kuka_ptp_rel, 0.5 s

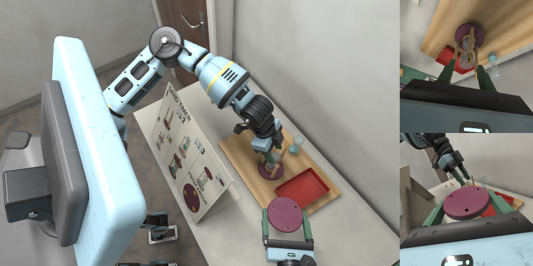R joints 77 30 -50 89 -63 44 122, 580 -9 176, 16 98 -14, 99 -17 -1, 95. L joints 143 38 -127 95 -75 47 14, 608 192 143, 34 -24 -91, 59 81 0, 51. Torso joints 420. Base. Camera 402 -124 886, -4 50 -86, 99 -9 -10

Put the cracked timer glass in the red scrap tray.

R: PTP_REL {A1 0.07, A2 0.02, A3 0.01, A4 0.05, A5 -0.02, A6 0.00, A7 0.08}
R: GRIP(84.0)
L: PTP_REL {A1 -3.37, A2 0.49, A3 1.25, A4 0.14, A5 -3.66, A6 -0.90, A7 1.62}
